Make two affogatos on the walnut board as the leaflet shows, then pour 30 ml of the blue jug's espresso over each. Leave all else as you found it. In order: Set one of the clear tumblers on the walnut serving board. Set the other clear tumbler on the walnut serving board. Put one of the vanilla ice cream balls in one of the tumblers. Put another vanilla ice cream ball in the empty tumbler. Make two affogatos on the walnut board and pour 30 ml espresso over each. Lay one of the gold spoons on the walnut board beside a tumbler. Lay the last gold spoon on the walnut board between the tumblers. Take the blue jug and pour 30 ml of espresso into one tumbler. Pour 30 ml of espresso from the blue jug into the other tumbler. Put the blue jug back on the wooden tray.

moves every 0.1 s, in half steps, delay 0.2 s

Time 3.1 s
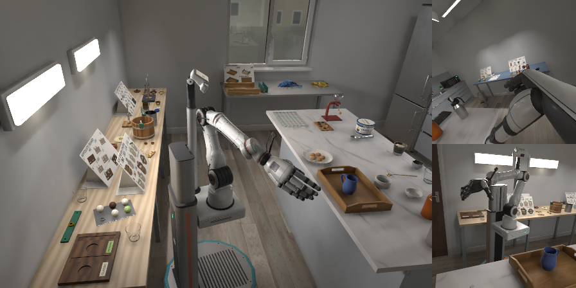C529 R606693516587550500510482402136t521485675i530648677m506649678r482650673l460647646e490668635

hold
E493500
E474499
E445498
E414497
E386496
E363496
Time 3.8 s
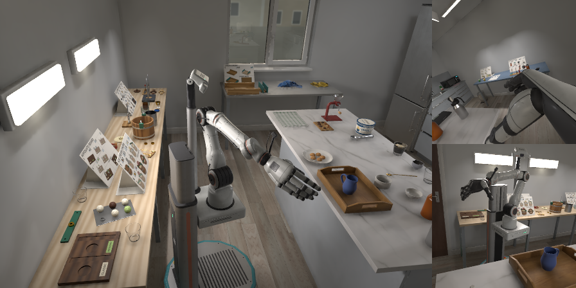C529 R606693516587550500510482402136t521485675i530648677m506649678r482650673l460647646e490668635

E347495
E338495
E339495
E350495
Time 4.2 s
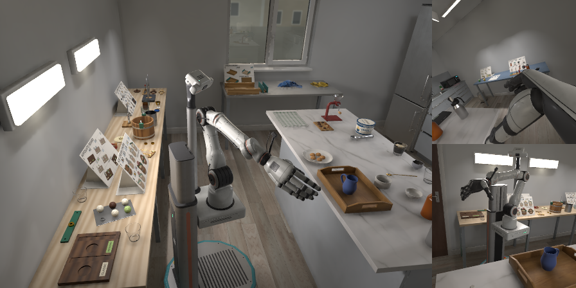C529 R606693516587550500510482402136t521485675i530648677m506649678r482650673l460647646e490668635

E368496
E392496
E422497
hold
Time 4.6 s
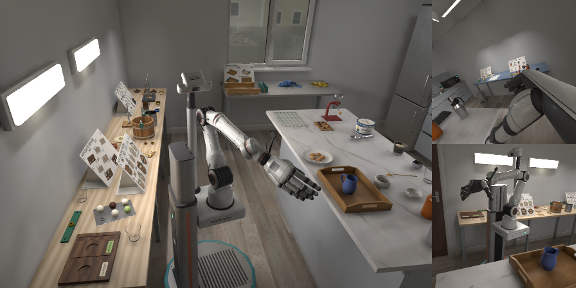C529 R606693516587550500510482402136t521485675i530648677m506649678r482650673l460647646e490668635

hold
hold
hold
hold
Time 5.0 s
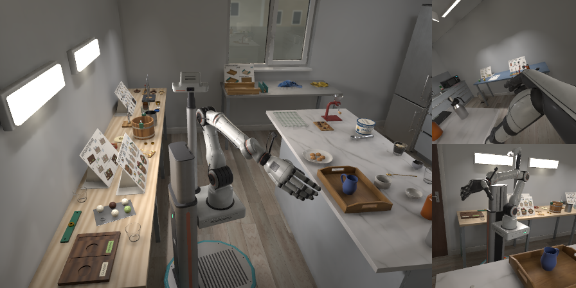C529 R606693516587550500510482402136t521485675i530648677m506649678r482650673l460647646e490668635

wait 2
E496502
E479508
E449520
E415533
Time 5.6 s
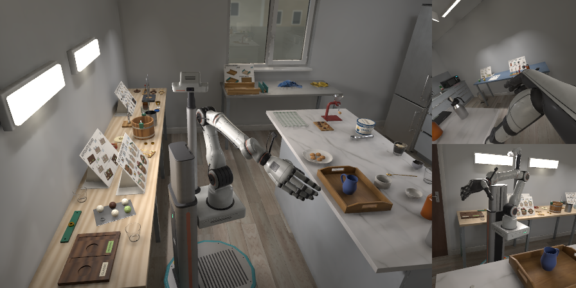C529 R606693516587550500510482402136t521485675i530648677m506649678r482650673l460647646e490668635

E387544
E374548
E378547
E397539
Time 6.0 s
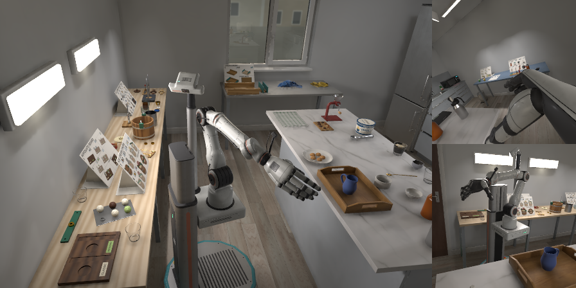C529 R606693516587550500510482402136t521485675i530648677m506649678r482650673l460647646e490668635

E431527
hold
hold
hold
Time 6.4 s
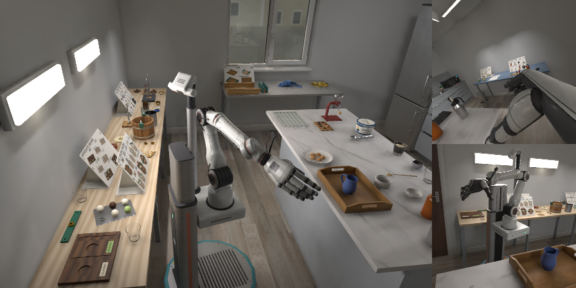C529 R606693516587550500510482402136t521485675i530648677m506649678r482650673l460647646e490668635

hold
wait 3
B500500498
B500500493
B500501486
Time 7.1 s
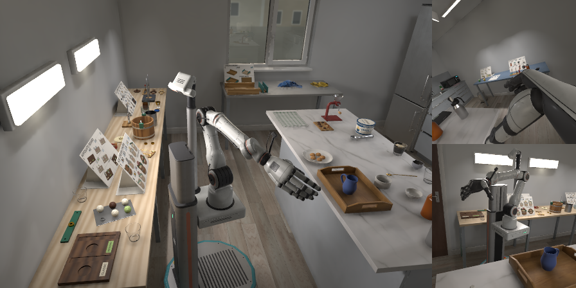C529 R606693516587550500510482402136t521485675i530648677m506649678r482650673l460647646e490668635

B500501479
B500501472
B500501465
B500501459
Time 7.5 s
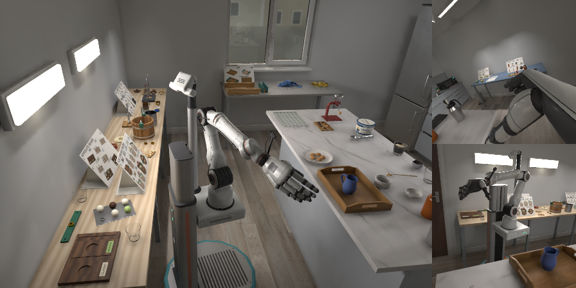C529 R603693512587550496506482402136t521485675i530648677m506649678r482650673l460647646e491668635

B500502454
B500502449
B500502442
B500502437
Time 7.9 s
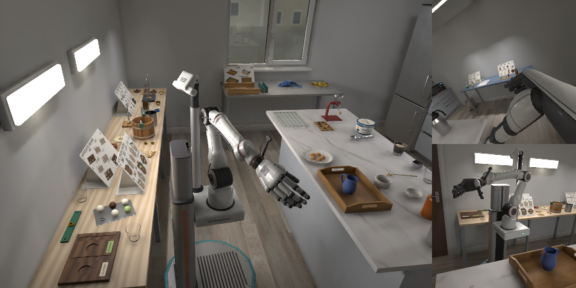C529 R592693500586550486495482402136t521484675i530648677m506649678r482650673l460647646e496668636

B500503433
B501503428
B501503426
B500502424
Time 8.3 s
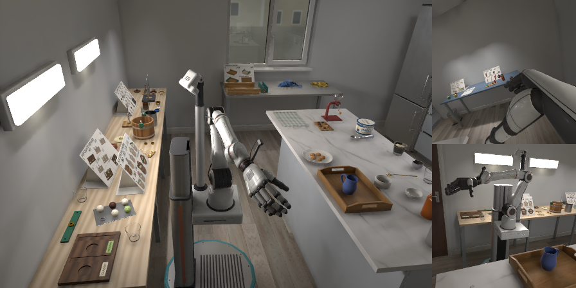C529 R572693485582550471477482404136t521484675i530648677m506649678r482650673l460647646e504668637

B500503419
B500503416
B500503416
B500503417
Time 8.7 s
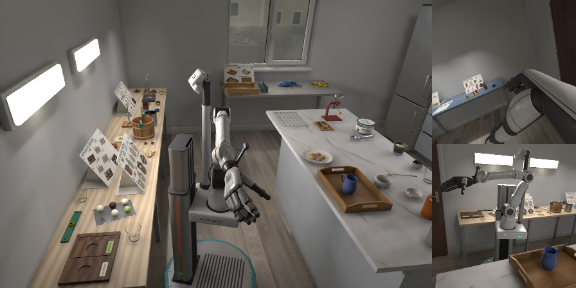C529 R545693472573550453455482412136t521485675i530648677m506649678r482650673l460647646e513668635

B501503417
B501503416
B500503416
B500503416
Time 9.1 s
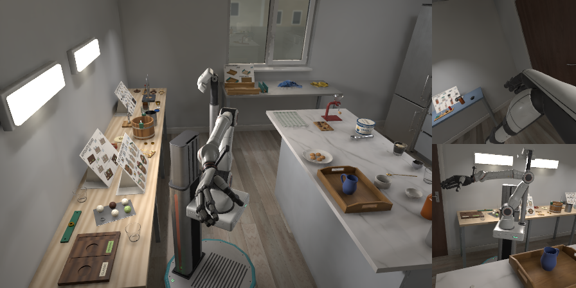C529 R512692466558550436435482427136t521484675i530648677m506649678r482650673l460647646e523668631

B500503420
B500503422
B500503424
B500503429
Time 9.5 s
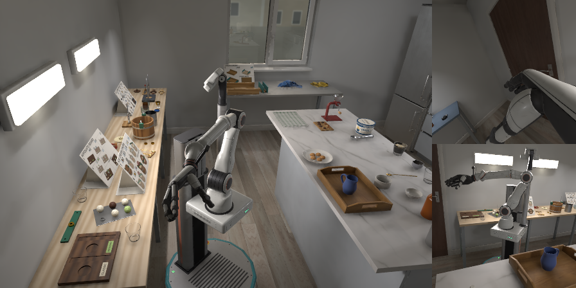C529 R479693467541550423418482445136t521484675i530648677m506649678r482650673l460647646e531668625

B501502432
B501502438
B500502440
B500502446
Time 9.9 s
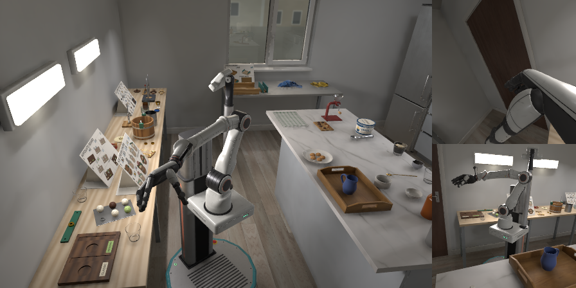C529 R452692475523550416408482464136t521484675i530648677m506649678r482650673l460647646e536668618

B500502452
B500502458
B500501464
B500501470
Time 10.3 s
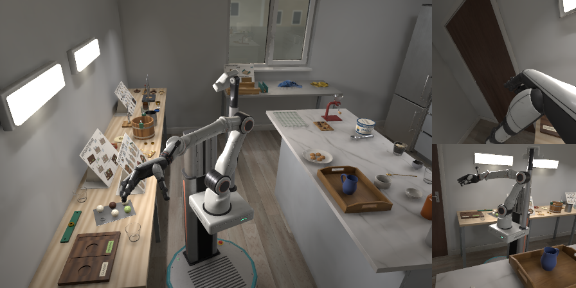C529 R433693485509550414404482480136t521484675i530648677m506649678r482650673l460647646e539668612

B500501477
B500500484
B500500491
B500500496
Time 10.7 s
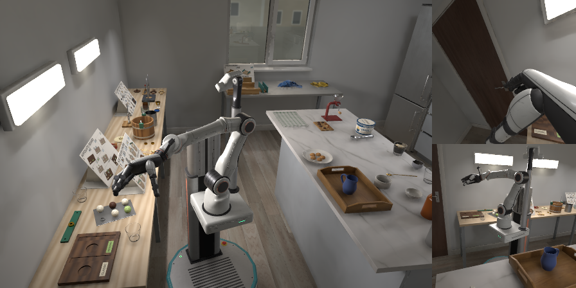C529 R423693492501550413402482489136t521484675i530648677m506649678r482650673l460647646e541668609

B500500495
B500500489
B499500481
B499500474
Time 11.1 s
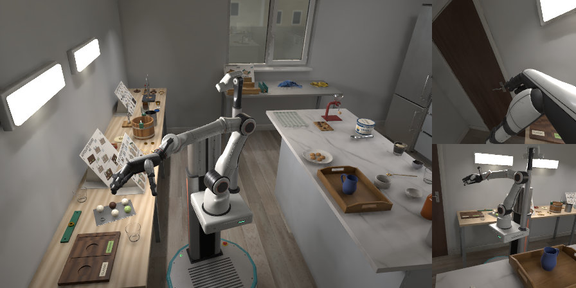C529 R420693494499550413402482491136t521484675i530648677m506649678r482650673l460647646e541668608

B499500468
B498500462
B498500455
B498500449
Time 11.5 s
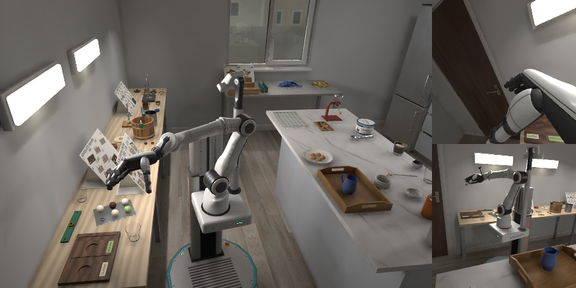C529 R412693500492550414402482498136t521484675i530648677m506649678r482650673l460647646e541668605

B498501444
B498501438
B498500434
B497500430
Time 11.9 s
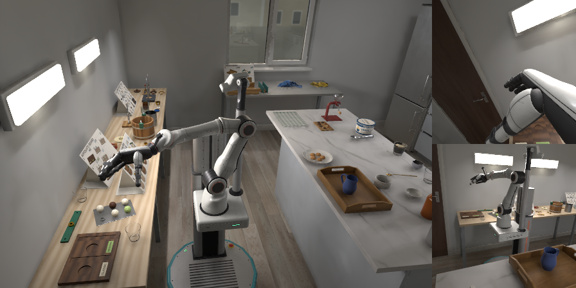C529 R398693516479550416403482513136t521484675i530648677m506649678r482650673l460647646e541668600

B497500425
B497500422
B497500421
B497501418
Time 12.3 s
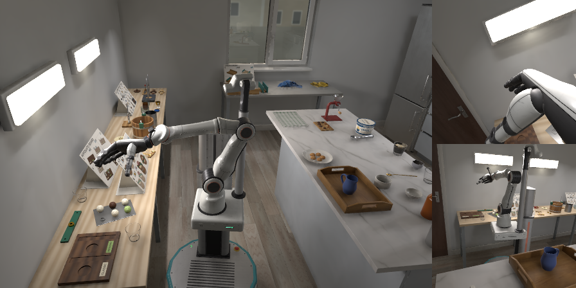C529 R382693541462550422407482533136t521484675i530648677m506649678r482650673l460647646e540668593

B497501417
B497501415
B497500417
B497500417
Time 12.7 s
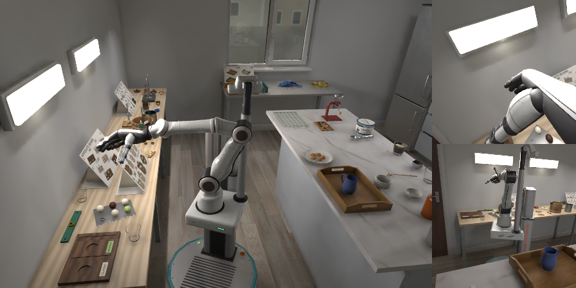C529 R371693573444550434418482555136t521484675i530648677m506649678r482650673l460647646e536668585

B497500417
B497500416
B497500419
B497501424
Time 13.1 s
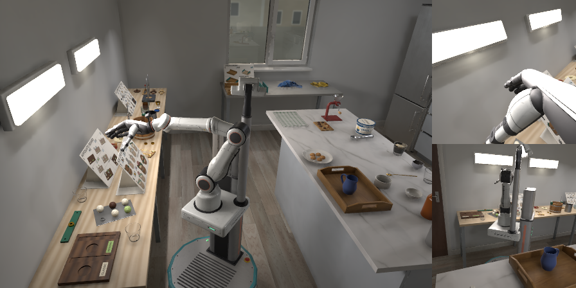C529 R367693607429550450435482574136t521484675i530648677m506649678r482650673l460647646e531668578

B497501427
B497500430
B497500433
B498500438
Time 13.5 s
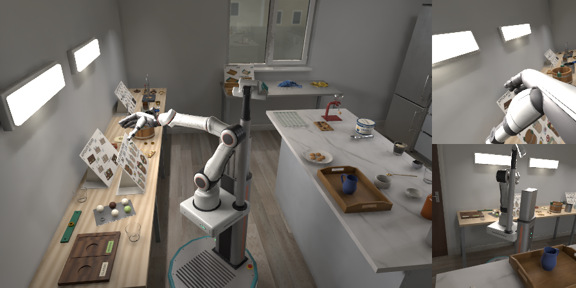C529 R372693640420550468454482587136t521484675i530648677m506649678r482650673l460647646e524668572

B498500443
B498500449
B498500454
B499500461
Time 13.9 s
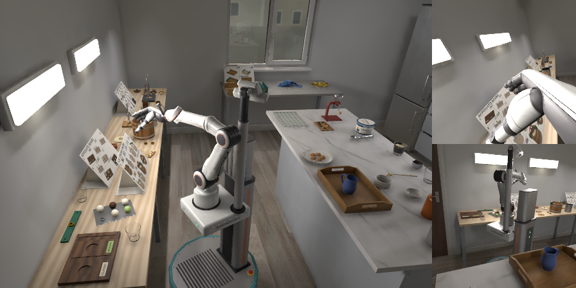C529 R382693665415550484471482594136t521484675i530648677m506649678r482650673l460647646e518668570

B499500467
B499500474
B499500481
B499500487
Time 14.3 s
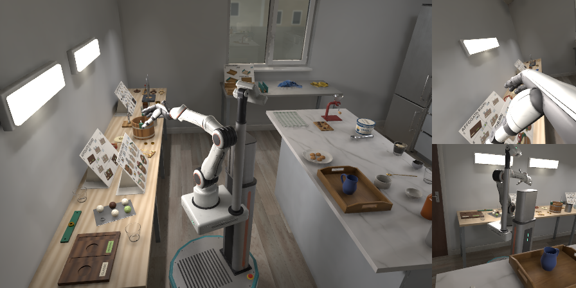C529 R390693680413550494483482597136t521484675i530648677m506649678r482650673l460647646e514668568

B500500494
hold
hold
hold
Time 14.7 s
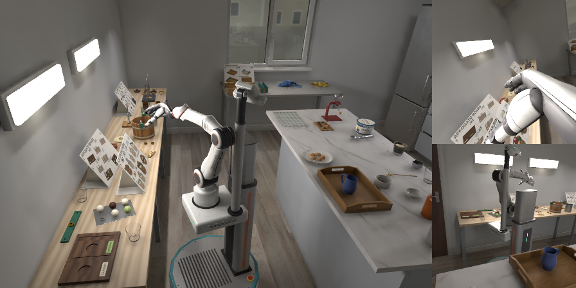C529 R394693684413550498487482598136t521484675i530648677m506649678r482650673l460647646e512668568

hold
E504499
E516499
E537498
E563497
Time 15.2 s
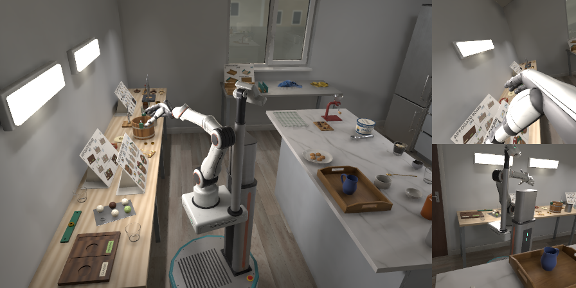C529 R394693684413550498487482598136t521484675i530648677m506649678r482650673l460647646e512668568

E590496
E615495
E636494
E653493
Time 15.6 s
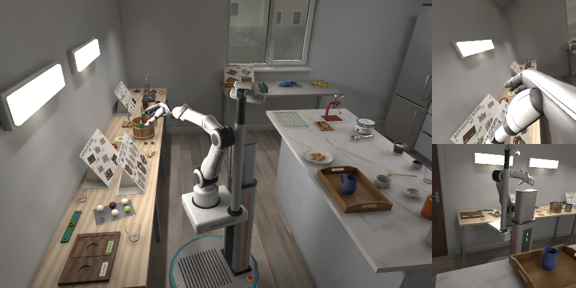C529 R394693684413550498487482598136t521484675i530648677m506649678r482650673l460647646e512668568

E666492
E674491
E676491
E673492
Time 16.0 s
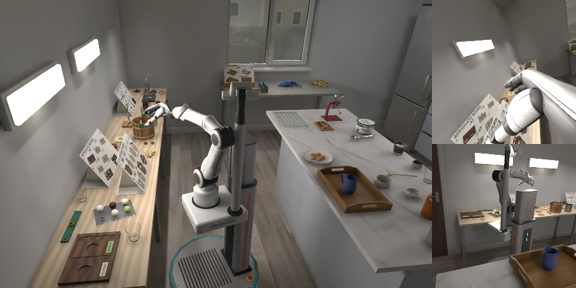C529 R394693684413550498487482598136t521484675i530648677m506649678r482650673l460647646e512668568

E664493
E651493
E633494
E610495
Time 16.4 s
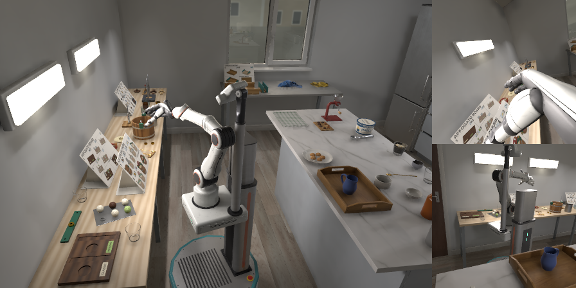C529 R394693684413550498487482598136t521484675i530648677m506649678r482650673l460647646e512668568

E583496
E555497
hold
hold
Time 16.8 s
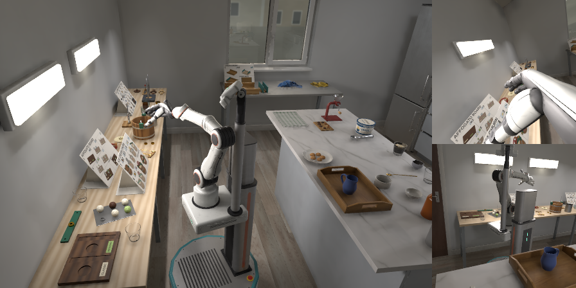C529 R394693684413550498487482598136t521484675i530648677m506649678r482650673l460647646e512668568

hold
hold
hold
hold
